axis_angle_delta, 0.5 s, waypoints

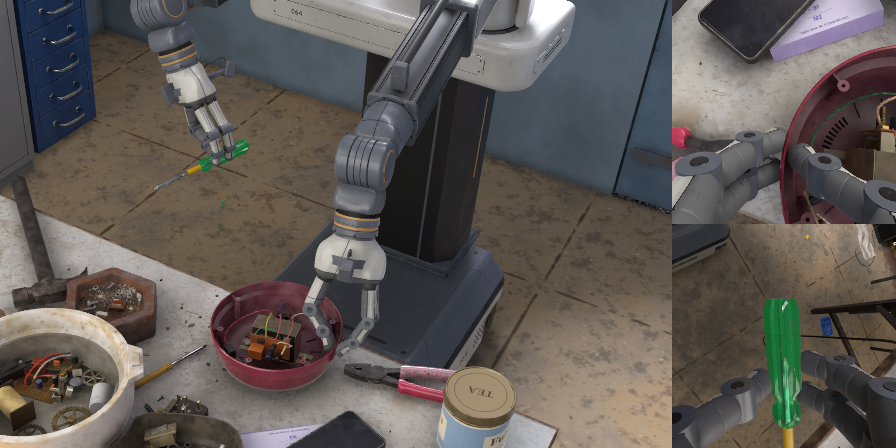R 570 -65 882, 6 46 -88, 44 78 44, 14, tips 0 -15 144, 12 17 147, -12 15 146. L 806 290 838, 40 13 -91, 29 -96 0, 0, tips 0 12 144, 12 -4 147, -12 -7 146. Camera 1684 701 1753, -72 -35 -60, -48 88 6

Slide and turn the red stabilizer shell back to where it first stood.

right position: 6.3 0.6 -2.4; rotation: -0.30 -0.34 0.89 59.0; gripper: 0.0; thumb: 0.0 2.0 -1.0; index: 0.0 -1.7 -0.7; middle: 0.0 -1.7 -0.8
left position: 0.4 0.1 0.0; rotation: -0.01 0.07 -1.00 1.0; thumb: 0.0 -1.8 -0.9; index: 0.0 1.6 -0.8; middle: 0.0 1.6 -0.8
